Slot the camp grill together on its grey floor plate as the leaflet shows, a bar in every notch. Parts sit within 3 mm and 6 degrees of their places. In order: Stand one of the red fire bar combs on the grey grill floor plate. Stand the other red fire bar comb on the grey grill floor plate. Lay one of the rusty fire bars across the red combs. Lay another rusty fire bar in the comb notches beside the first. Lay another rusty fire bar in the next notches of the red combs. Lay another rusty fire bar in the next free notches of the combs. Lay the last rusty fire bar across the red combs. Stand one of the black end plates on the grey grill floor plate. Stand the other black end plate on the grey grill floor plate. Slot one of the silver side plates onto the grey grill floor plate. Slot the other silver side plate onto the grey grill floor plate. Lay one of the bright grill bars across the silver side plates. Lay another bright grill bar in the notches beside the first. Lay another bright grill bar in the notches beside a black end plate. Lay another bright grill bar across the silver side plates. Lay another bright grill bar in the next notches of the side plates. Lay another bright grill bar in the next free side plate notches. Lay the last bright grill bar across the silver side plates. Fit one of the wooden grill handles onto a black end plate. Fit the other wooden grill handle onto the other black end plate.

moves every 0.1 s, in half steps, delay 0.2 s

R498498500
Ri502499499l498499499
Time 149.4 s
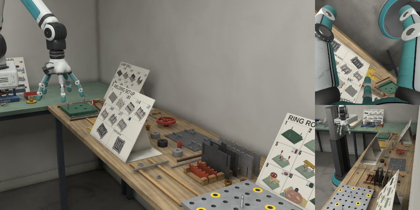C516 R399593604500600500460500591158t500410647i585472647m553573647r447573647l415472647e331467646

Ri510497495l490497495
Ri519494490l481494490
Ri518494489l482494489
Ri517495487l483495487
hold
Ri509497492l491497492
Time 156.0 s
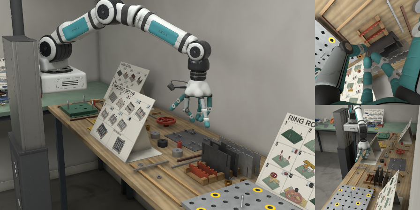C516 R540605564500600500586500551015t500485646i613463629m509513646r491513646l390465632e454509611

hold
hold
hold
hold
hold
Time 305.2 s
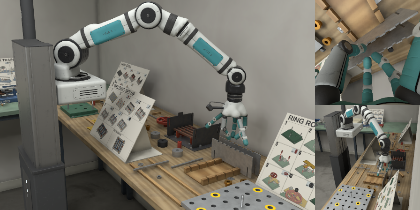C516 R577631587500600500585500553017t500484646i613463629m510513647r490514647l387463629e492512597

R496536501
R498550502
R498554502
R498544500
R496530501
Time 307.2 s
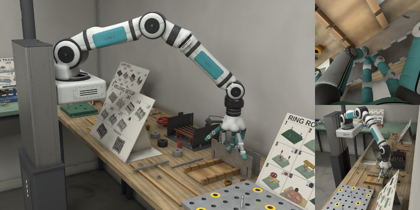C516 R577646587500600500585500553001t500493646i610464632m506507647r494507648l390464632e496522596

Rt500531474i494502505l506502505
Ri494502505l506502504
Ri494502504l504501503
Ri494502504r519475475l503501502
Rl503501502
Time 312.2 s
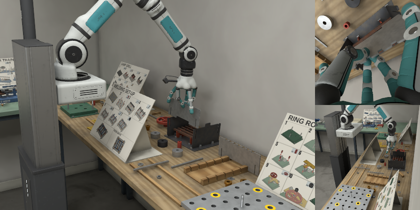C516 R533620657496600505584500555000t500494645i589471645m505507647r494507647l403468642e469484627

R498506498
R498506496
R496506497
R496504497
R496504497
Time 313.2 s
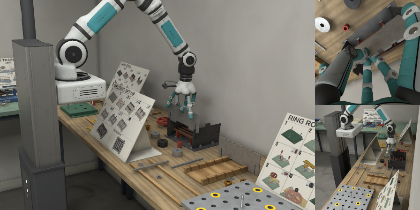C516 R532625656496600505584500555000t500494645i589471645m505507647r494507647l403468642e471487628

R500506498
R498506498
R498506498
R498506498
R500506498
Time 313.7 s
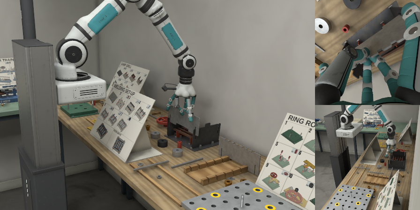C516 R532629656496600505584500555000t500494645i589471645m505507647r494507647l403468642e473488629

R500506498
R498506498
R498506498
R498506498t499530474m480469467r516478481
R498506496t499530474
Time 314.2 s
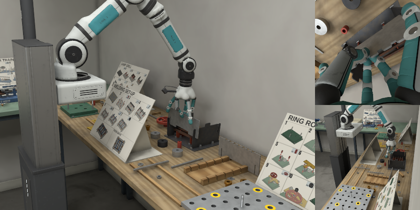C516 R532632656496600505584500555000t500494645i589471645m505507647r494507647l403468642e474490630

R498504496t499530474
R500502498t499530474
R498500498t499530474
R496498501t499530474r516479481
R496496502t499530474
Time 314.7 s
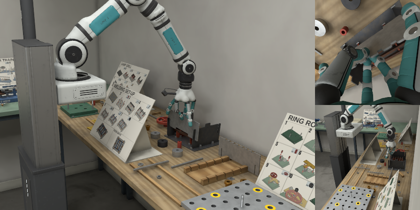C516 R532634656496600505584500555000t500494645i589471645m505507647r494507647l403468642e475492630

R496496502t499530474
R494496503t498530474m480469466
R495500505498500498500t498530474
R495504505494500497500t498530474
R495504505494500497500t498530474r516479482
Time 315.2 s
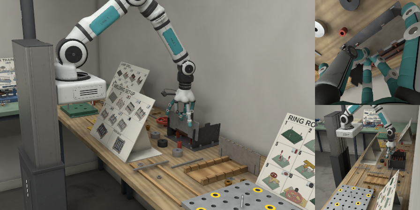C516 R531635657497600505584500555000t500494645i589471645m505507647r494507647l403468642e475492631

R496504502t498530474
R498506498500500498500t498530474
R500508498t498530474
R500506498t498530474
R498506498t498530474
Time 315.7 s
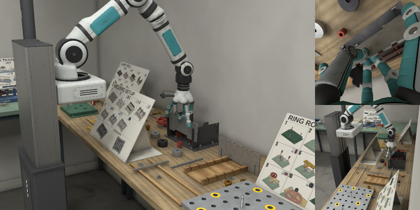C516 R531638658499600501584500555000t500494645i589471645m505507647r494507648l403468642e476493633

R498508498t498530474
R498508498t498530474
R500506498t498530474
R500504498t498530474
R500506498t498530474m480468466
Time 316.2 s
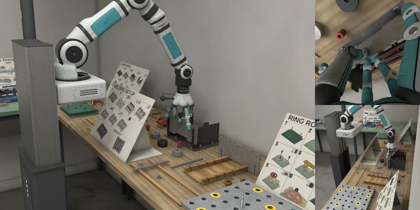C516 R531641658499600501584500555000t500494645i589471645m505507647r494507648l403468642e477495634

R500506498t498530474
R500506498t498530474r516480482
R498506498t498530474
R498504498t498530474
Rt498530474
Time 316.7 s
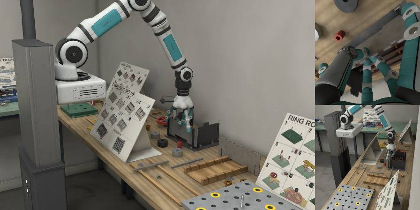C516 R531644658499600501584500555000t500494645i589471645m505507647r494507647l403468642e478497634

Rt498530474m480468465r515480483
Rt498530474
Rt498530474
R500504498t499517488m489482485r508489492l499500499
Rt500501500m500499500r501500500l499500500
R498502498t500499500m500501500r500501500
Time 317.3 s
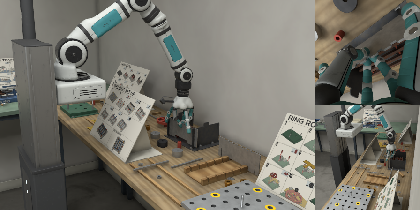C516 R531644658499600501584500555001t500493646i589471645m505507647r494507648l404469642e478497634

R498500498r500501500
Rt500500499m500500499r500500499
R498496496t500500499i502499499m500500499r500501499
R498494496t500496499i503499499m502503499r498504499l499499499
R498492498t500492499i513496493m503504499r497504499l492497494
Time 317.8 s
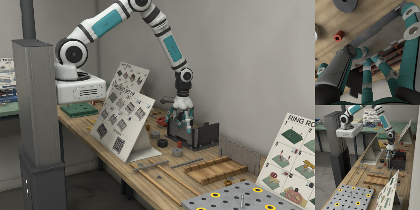C516 R531644658499600501584500555006t500490646i590471644m507509647r492510648l402468641e478497634

R500490498t500493501i516495490m503504500l489497492
R500484498t500497501i514495490r499502500l490497492
R500480498i511496492l492498493
R498480498i507498494
R498486498i505499496
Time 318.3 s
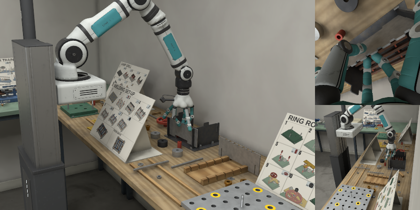C516 R531641658499600501584500555017t500484646i608465633m510513647r490513647l392465634e477495633

R498492498
R500496498
hold
hold
hold
hold
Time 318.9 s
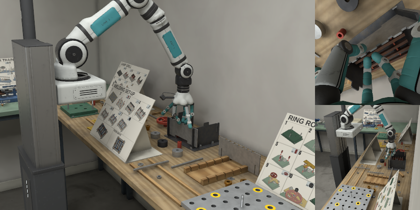C516 R531639658499600501584500555017t500484646i613464629m510513647r490513647l391465633e476494633

R499502496
hold
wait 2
R500480498
R499460496500502500500
R505450491500510500500
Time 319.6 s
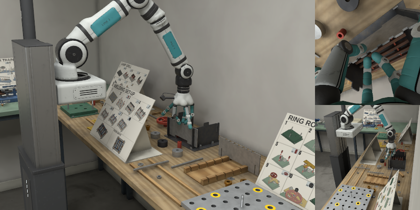C516 R531638658499600501584500555017t500484646i613464629m510513647r490513647l391465633e476494633

R510456485500520500500
R517474478500528500500
R521490473500534500500
R523498471500536500500
R521500473500536500500
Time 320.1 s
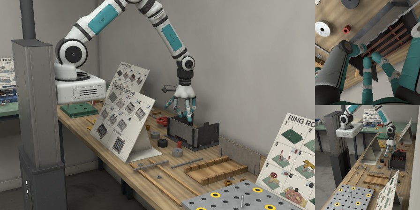C516 R535630653499600501593500537017t500484646i613464629m510513647r490513647l391465633e473489629

R521500473500536500500
R523500473500538500500
R521498471500538500500
R521498471500536500500
R521498473500536500500
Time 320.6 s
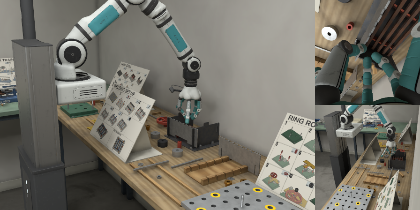C516 R541630646500600502600500502017t500484646i613464629m510513647r490513647l391465633e476491625

R521500473500536500500
R521500473498536498500
R523498473498536498500
R521498473500536500500
R521500471500536500500
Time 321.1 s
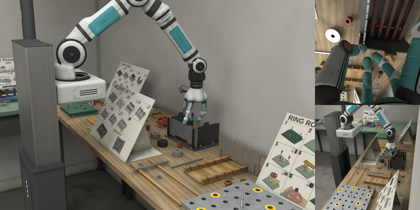C516 R546630640500600501596500472017t500484646i613464629m510513647r490513647l391465633e479493622

R521500471500536500500
R521500473500536500500
R521498475500536498500
R521498473500536498500
R521498473500536500500
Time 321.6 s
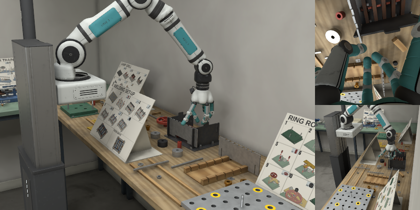C516 R553631632500600501578500438017t500484646i613464629m510513647r490513647l391465633e482495618

R521500473500536500500
R521500473500536500500
R521498473500536500500
R521498473500536500500
R519498473500536500500
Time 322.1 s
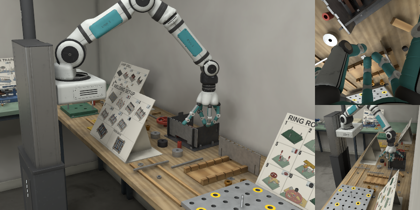C516 R558631625500600501556500417017t500484646i613464629m510513647r490513647l391465633e484499615

R521498473500536498500
R521500473498536498500
R521500473498536500500
R521498473500536500500
R521498473500536500500
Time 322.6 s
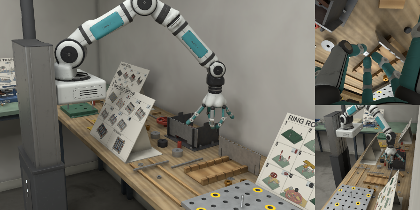C516 R565631617501600500521500402017t500484646i613464629m510513647r490513647l391465633e487502612

R519500473500536500500
R519500475500536500500
R521498475500536498500
R521498473500536498500
R521498473500536500500
